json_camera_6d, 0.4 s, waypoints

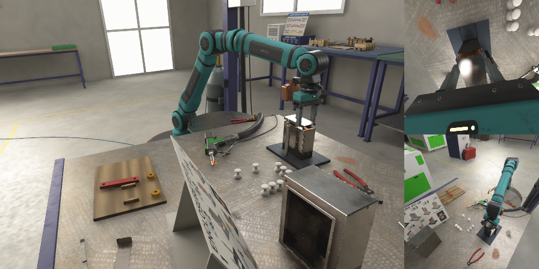R 404 -51 1055, 4 91 41, -92 20 -35, 58. Camera 562, -5 -91 -40
{"arm": {"position": [0.404, -0.051, 1.055], "rotation": [0.397, 0.361, -0.844, -0.917, 0.201, -0.346], "gripper": 0.058}}

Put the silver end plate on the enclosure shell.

{"arm": {"position": [0.402, -0.050, 1.055], "rotation": [0.397, 0.362, -0.844, -0.917, 0.200, -0.345], "gripper": 0.048}}
